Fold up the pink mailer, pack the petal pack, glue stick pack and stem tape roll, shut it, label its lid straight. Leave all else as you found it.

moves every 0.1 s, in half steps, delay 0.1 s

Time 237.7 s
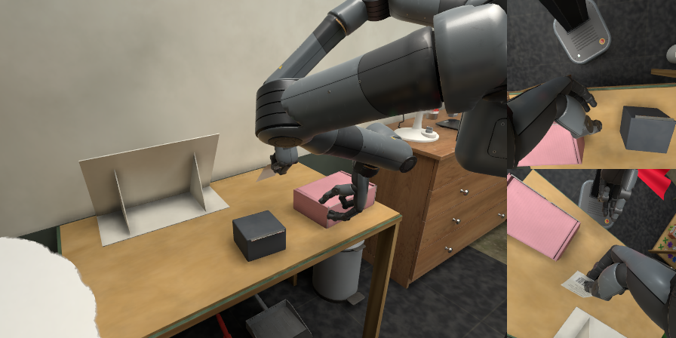C524 R515594469464571560536570438000t516539623i524550625m506552623r487542557e578486476 L546613433424556533449417523028t517476624i526431625m506431624r487460567e510532373

R612500557500492500500e603494565
R616502548502492499500e611504560
R619506537501494497500e614508549
R620510527499494498500t503517493i499489495m500496498r500501499e613510536
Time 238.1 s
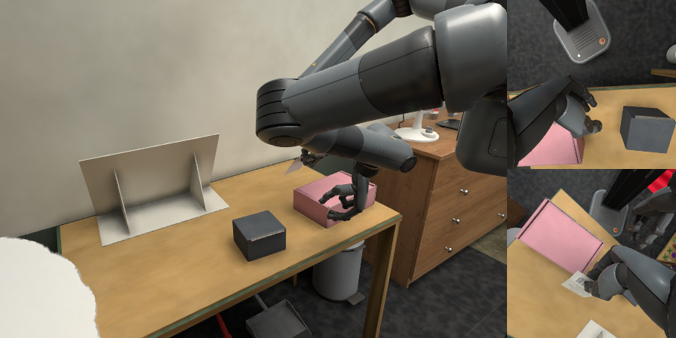C524 R539594481460571558540571441000t516539623i524550625m506552623r487542557e600484489 L547613433424556533449417523028t517476624i526431625m506431624r487460567e510532373

R619524521e614520529
R610532517500498500500e598522517
R569522511e557512506
R523508503
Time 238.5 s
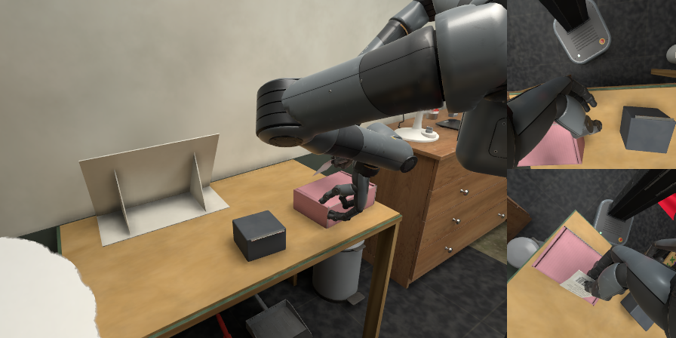C524 R563600485459571557541570442000t517540623i524551625m506553623r486543556e624487495 L547613433424556533449417523028t517476624i526431625m506431624r487460567e510532373

hold
hold
hold
hold
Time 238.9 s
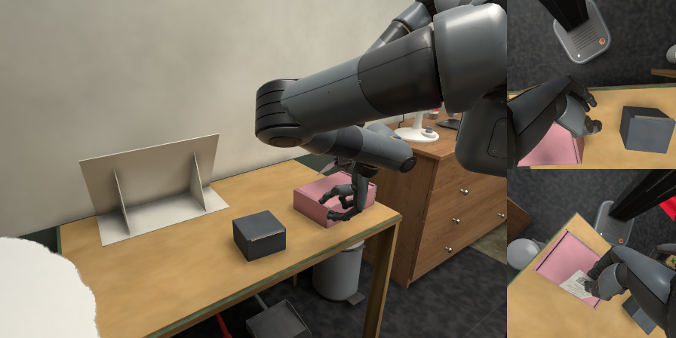C524 R564600485459571557541570442000t517540623i524551625m506553623r486543556e626488495 L546613433424556533449417523028t517476624i526431625m506431624r487460567e510532373

R501498502
R501498502
Rt503516494i499488495m500495498
hold
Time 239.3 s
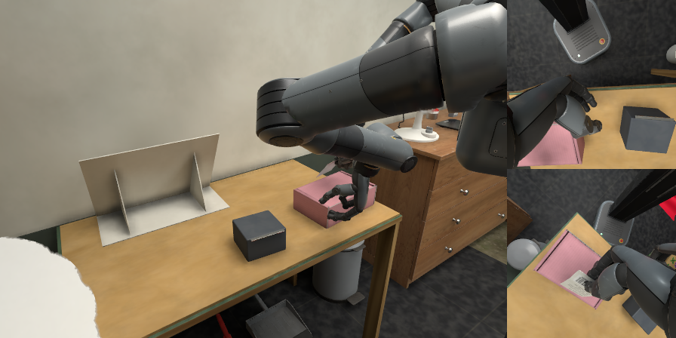C524 R564600486459571557541570442000t517540623i524551625m506553623r486543556e627488495 L547613433424556533449417523028t517476624i526431625m506431624r487460567e510532373

R500500500
hold
R503510501
R504524502498502504500
R505534501496504505500
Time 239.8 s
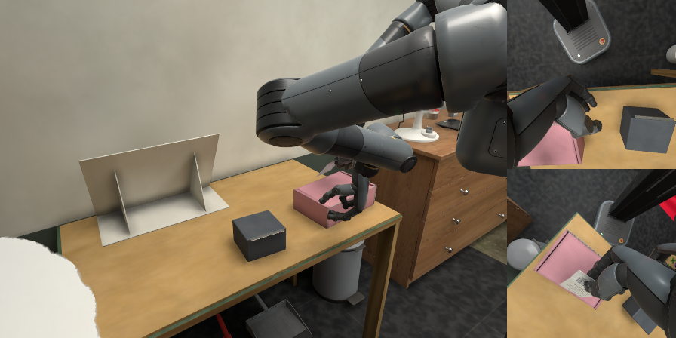C524 R564600486459571557541570442000t517540623i524551625m506553624r486543556e626488496 L547613433424556533449417523028t517476624i526431625m506431624r487460567e510532373

R506534499498504504500
R506532494498502504500e500526504
R508528490e505528504
R510524489497500499500
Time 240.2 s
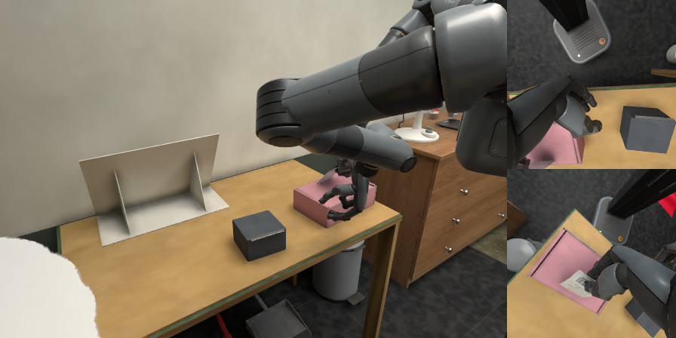C524 R565608485458571556538570440000t517540623i524551625m506553624r486543556e626492496 L547613433424556533449417523028t517476624i526431625m506431624r487460567e510532373

R509522488493500495500
R507524492487500489500
R506526494481500483500
R502524496476500482500
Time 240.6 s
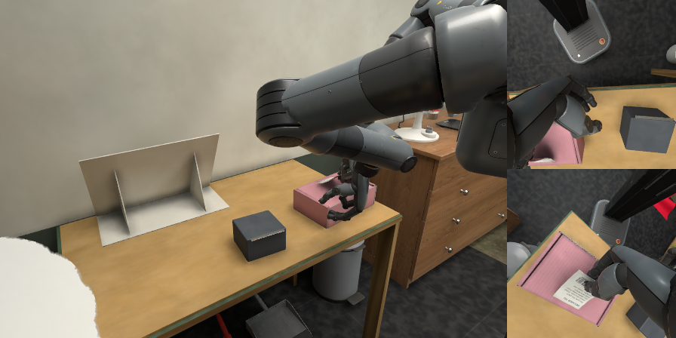C524 R567613483461576552540565436000t517540623i524551625m506553624r486543556e625496497 L547613433424556533449417523028t517476624i526431625m506431624r487460567e510532373

R498520501473500481500
R498516504472500479500
R497514506472500479500
R496510505478500485500
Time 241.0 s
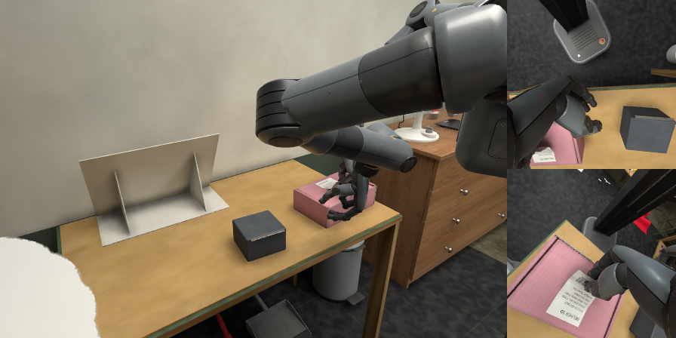C524 R568618482473589536548545425000t517540623i524551625m506553624r486543556e622502497 L547613433424556533449417523028t517476624i526431625m506431624r487460567e510532373

hold
hold
R500498500500500500500
hold
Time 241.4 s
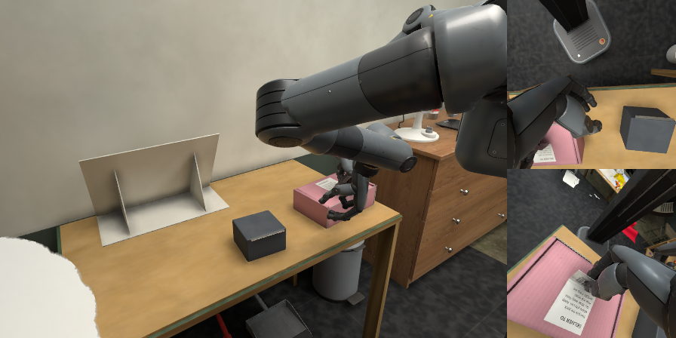C524 R567620483479594527551534421000t517540623i524551625m506553624r486543556e621505498 L547613433424556533449417523028t517476624i526431625m506431624r487460567e510532373

R500500500
hold
hold
R499500498
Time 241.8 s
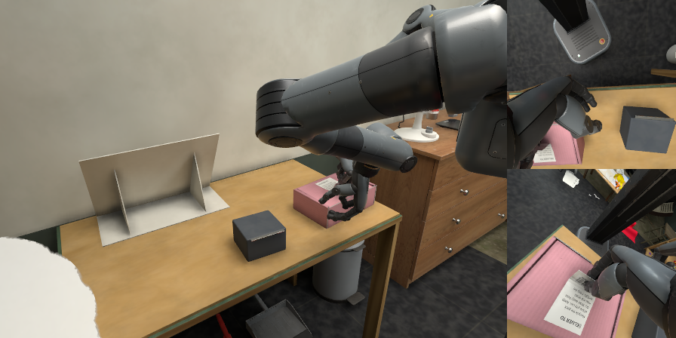C524 R567620483479594527551534421000t517540623i524551625m506553624r486543556e621505498 L547613433424556533449417523028t517476624i526431625m506431624r487460567e510532373

Rt504515495i499487495
hold
hold
hold
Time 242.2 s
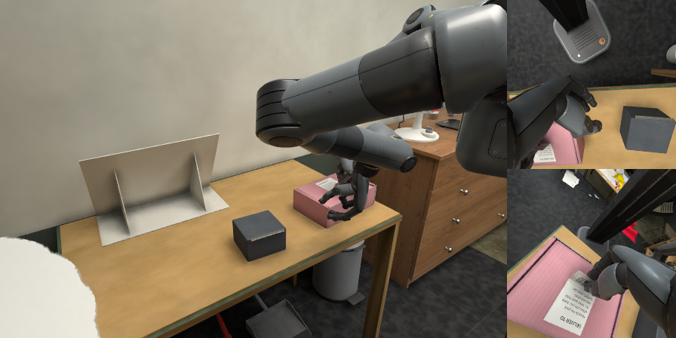C524 R567620483479594527551534421000t517539623i524550625m506552624r486543556e621505498 L547613433424556533449417523028t517476624i526431625m506431624r487460567e510532373

R496504505492500493500t503513496i499492497m500497499
R493506511482500485500t501504499i500497499m500499500
R491508512475500480500t500499500i500501500m500501500
R491508512472498479500t500499500m500501500
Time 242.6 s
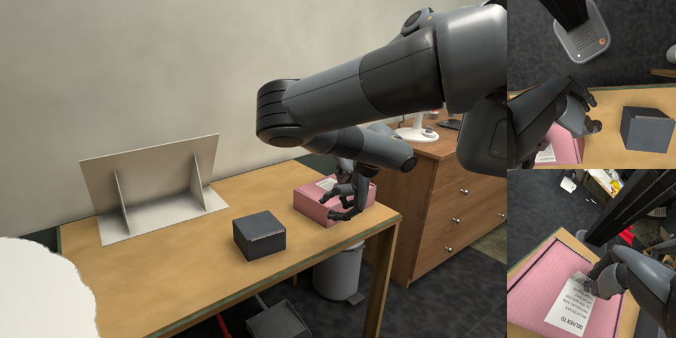C524 R567620483484597521552526419000t517538624i524550625m506552624r486543556e619508497 L547613433424556533449417523028t517476624i526431625m506431624r487460567e510532373

R490510511471498478500t500499500i500503501m500502500
R490512511471498478500t500500499i500505501m500503500
R491512508472496479500t500497499i501507500m500506500r500499502
R491512505477494484500t501491499i502518500m500512501r500499505
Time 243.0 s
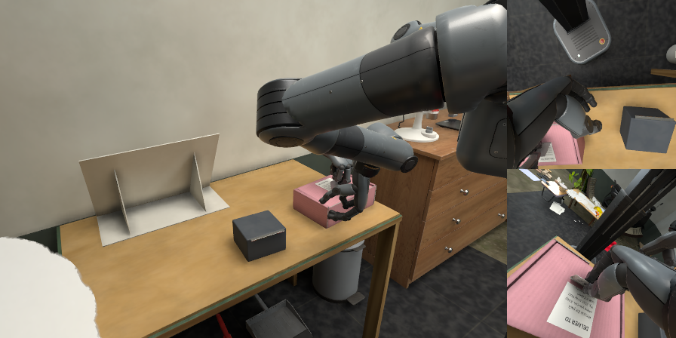C524 R566621485500600499555499417001t516534624i524548624m506554624r486543556e611516496 L547613433424556533449417523028t517476624i526431625m506431624r487460567e510532373

R494508501480494486500t501486499i503530498m500513501r500499505
R496504498484496488500t500491500i503530498r500499505
Rt499495501i502521497r500499505
Rt498490503i501514499r500499505
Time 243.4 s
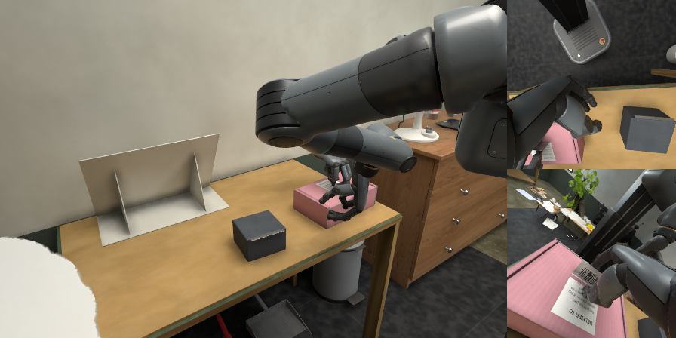C524 R564622485511598484557480420021t519532621i526570622m506569625r487541562e604524492 L546613433424556533449417523028t517476624i526431625m506431624r487460567e510532373

Rt498493502i501511501
Rt498502501i500499503m500495499r500500501
Rt499506499i499494502m500495498r500500498
R504506495495498496500t499498501i500495502m500502500r500500499
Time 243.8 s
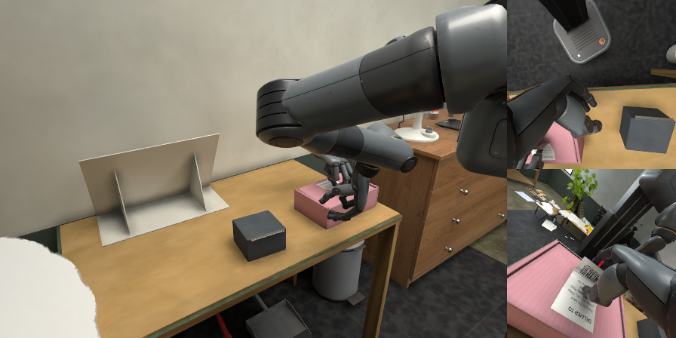C524 R564622485511598483557480420028t518531622i527583623m506568625r487540566e604524492 L547613433424556533449417522028t517476624i526431625m506431624r487460567e510532373

R507506492493498495500t499482502i500505501m500514500
R508506490495498496500t499472502i501511501m500520501r500500502
R508508490t499471501m500519499
R508508490t499471500m500518499
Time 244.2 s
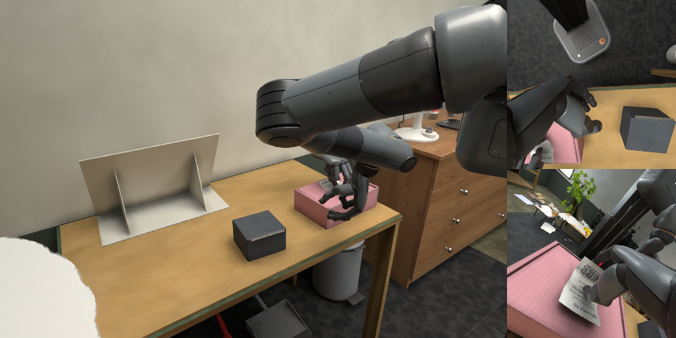C524 R565621484514597481557477421035t517527622i527583625m506574625r487540566e603525491 L547613433424556533449417523028t517476624i526431625m506431624r487460567e510532373

R507508496t499474499m500510499
R504510500t499475499m500501500
R503510501t499476499m500497501
R504510500t499477498
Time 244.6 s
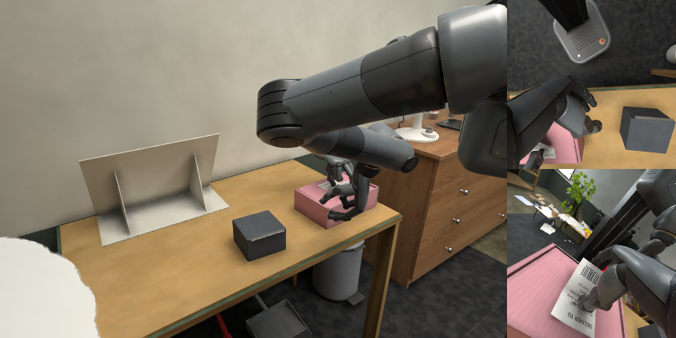C524 R566621482514597481557476422062t518512623i527588625m506591624r487540567e604524492 L547613433424556533449417522028t517476624i526431625m506431624r487460567e510532373

R505510501t499496500i500498500m500498500r500500499
R505510501t499510500i500494500m500495500r500500497
R504508500t500520499i499491500m500492499
Rt501519499m500493499r500500497
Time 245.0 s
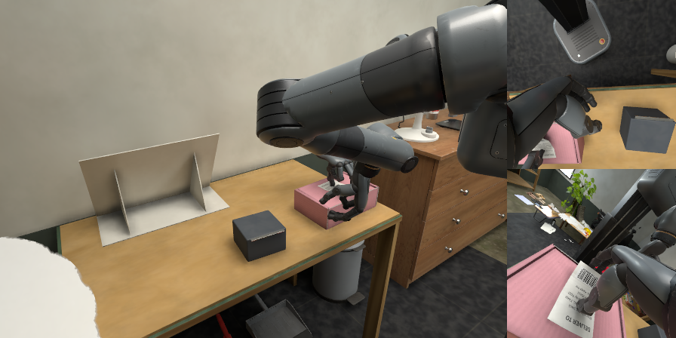C524 R567620482513597481557477421063t517507624i527585625m506587625r487540566e605523493 L547613433424556533449417522028t517476624i526431625m506431624r487460567e510532373

Rt501507500i500499500m500497500r500500497
Rt500496501i500503500m500502501r500500497
Rt499491501i501505500m500504501r500500497
Rt499490500r500500497
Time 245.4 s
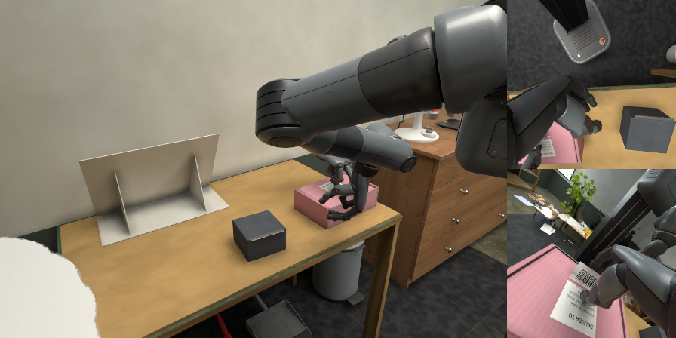C524 R567621481514597480557476422045t518521624i527582625m506582625r487540561e605524492 L547613433424556533449417523028t517476624i526431625m506431624r487460567e510532373

Rt499490500i500503500m500503500r500501498
Rt500491500i500503500r500501500
R499502503500502500500t500491500m500502500r500500502
R496502505500504500500r500500503
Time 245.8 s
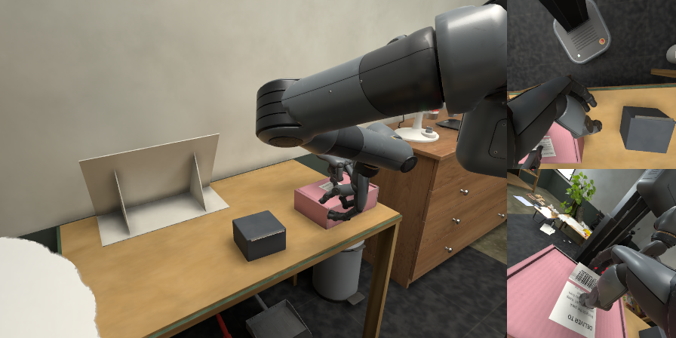C524 R567621481514597480557476422053t517516623i527585625m506585625r487541559e605524492 L547613433424556533449417523028t517476624i526431625m506431624r487460567e510532373

R495504507500506500500r500500503
R495504507500508500500t500499500i500496500m500497500r500500503
R495504507500508500500t500505500i499490500m500492500
R493504508500506500500
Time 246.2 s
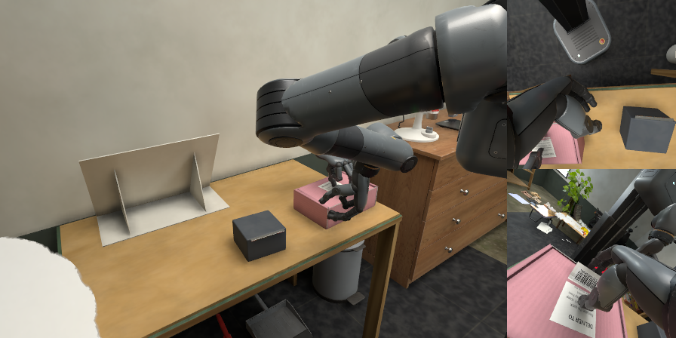C524 R566621482513597480553476419054t517514623i527584625m506585625r487541563e605524492 L547613433424556533449417523028t517476624i526431625m506431624r487460567e510532373

R494502506500506500500r500499501
R496502505500506500500
Rr500500501
hold
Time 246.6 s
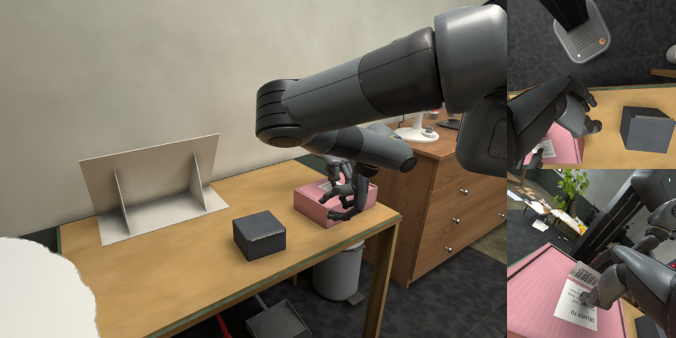C524 R565621483512597479550476417042t517520623i526577625m506579625r487540564e605525492 L547613433424556533449417523028t517476624i526431625m506431624r487460567e510532373

Rt499488501i501509500m500508500
Rt500498501i500499500m500499500
hold
R498496501t500498500i500496500m500496500r500500501
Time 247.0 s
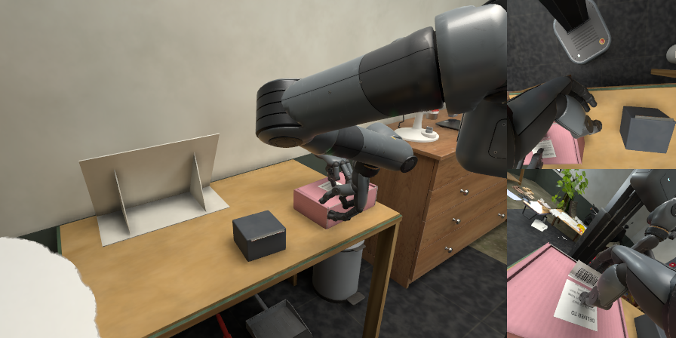C524 R565621483512597479550476417046t517518624i526579625m506581625r487541565e605525492 L547613433424556533449417522028t517476624i526431625m506431624r487460567e510532373

R501490497t500494500i500503500m500502500
R506486487500496500500t500493500i501506500m500504500r500500502
R513488474500494500500t500494500m500504500
R516494472
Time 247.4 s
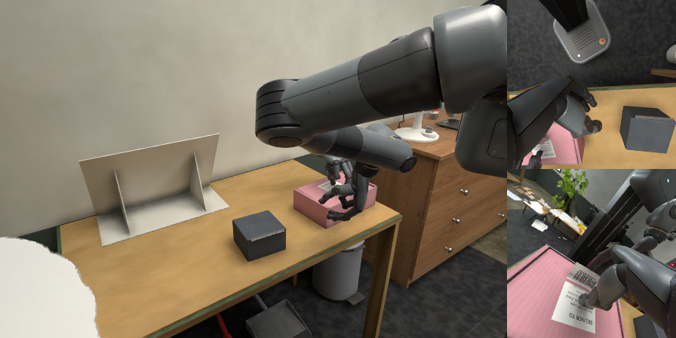C524 R565619482512597479551476417050t517514624i527580625m506581625r487541566e606523493 L546613433424556533449417523028t517476624i526431625m506431624r487460567e510532373

R515500475
R512508484
R508514490
R504516495
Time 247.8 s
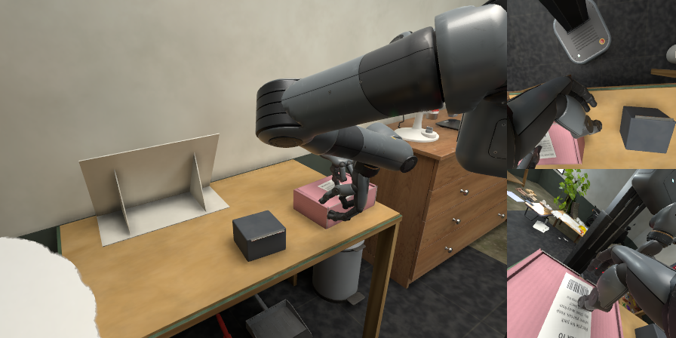C524 R568619477513597480552476418056t517511624i527582625m506583625r487541567e609522494 L547613433424556533449417523028t517476624i526431625m506431624r487460567e510532373

R502512499500498500500
R500508500
Rt499499500
hold
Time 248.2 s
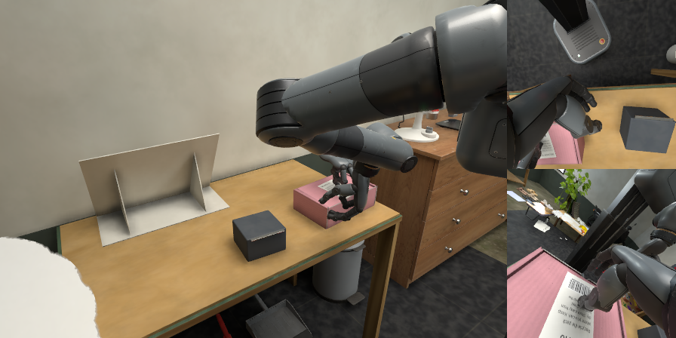C524 R569621477513597480553477418055t518511624i527583625m506583625r487541567e608522494 L547613433424556533449417522028t517476624i526431625m506431624r487460567e510532373

hold
R502498499
R504488495t498497500
R512488484t499498500
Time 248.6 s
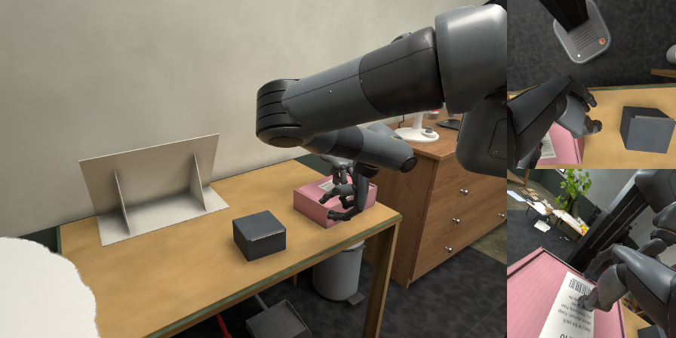C524 R569621477513597481553477418055t517511624i527583625m506583625r487541567e609522494 L547613433424556533449417523028t517476624i526431625m506431624r487460567e510532373

R519496473t500499500
R517510478t501501500
R507518492
R501514497
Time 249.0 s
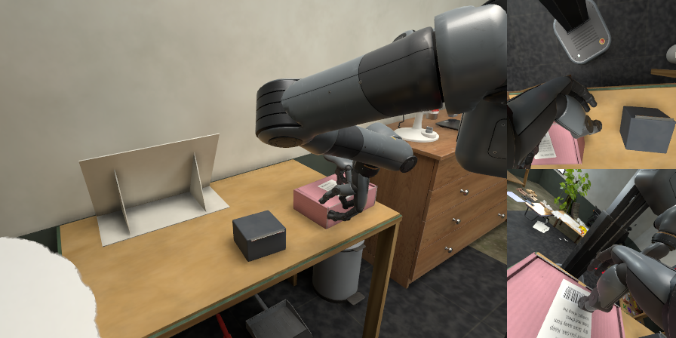C524 R572621473513597480553476418056t517510624i527583625m506583625r487541567e611521495 L547613433424556533449417523028t517476624i526431625m506431624r487460567e510532373

R500506500
R500498500
R503488498t499499500
R513488486
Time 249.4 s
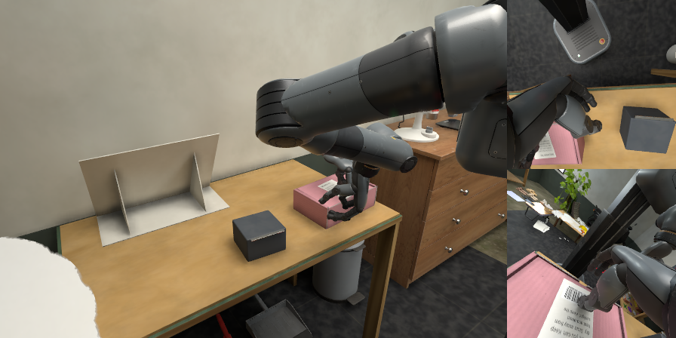C524 R572621473513597480553476418056t517511623i527583625m506583625r487541567e612521495 L547613433424556533449417523028t517476624i526431625m506431624r487460567e510532373

R519496473
R516508479
R505516493
R500514500
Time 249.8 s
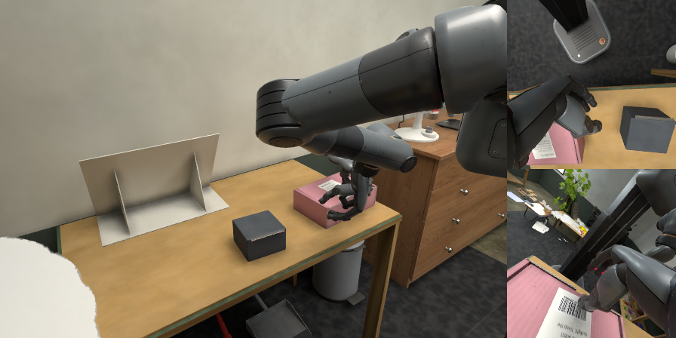C524 R575621469513597480553476418056t517510623i527583625m506583625r487541567e613521495 L547613433424556533449417523028t517476624i526431625m506431624r487460567e510532373

R498506501
R500496500
R496486505
R475484533
